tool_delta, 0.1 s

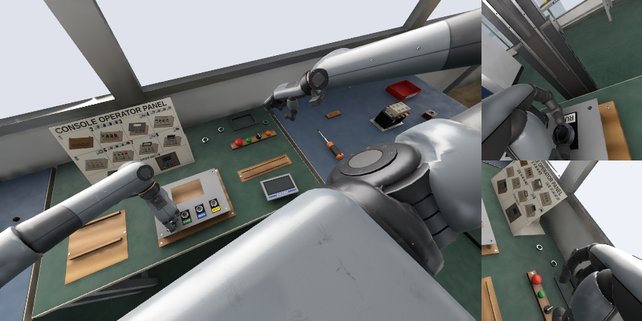R 132 427 456, 0 100 0, -84 0 54, 19, tips 17 22 108, 26 70 109, 6 44 75, -13 40 66. L -257 656 164, 1 100 -2, -73 3 68, 15, tips 17 -25 108, 26 -67 110, 6 -45 64, -14 -43 57. Base. Head -33 57. Camera 715, 0 84 54, 100 0 0

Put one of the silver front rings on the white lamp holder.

R503501499500500500499t500500500i500500500m500500499r500500500 L502502499500499445503t500503500i500500499m500501501r500500500 B500500500 E500500
